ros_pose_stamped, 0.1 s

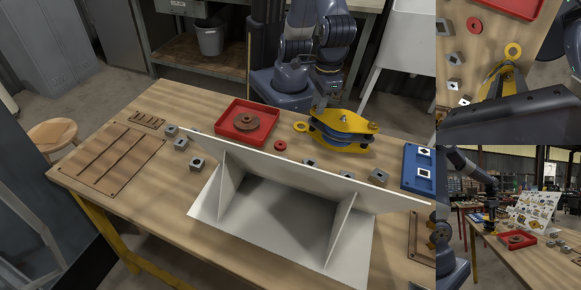R 405 -140 101, 0 -1 -100, -96 27 0, 26. Camera 916 -630 607, -67 22 -70, 36 93 -6
pose: {position: {x: 0.4053, y: -0.1401, z: 0.1007}, orientation: {x: 0.604, y: -0.797, z: 0.002, w: 0.002}}
gripper: {position: 0.0262}

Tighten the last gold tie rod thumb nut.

pose: {position: {x: 0.4057, y: -0.1400, z: 0.1005}, orientation: {x: 0.377, y: -0.926, z: 0.004, w: -0.001}}
gripper: {position: 0.0003}
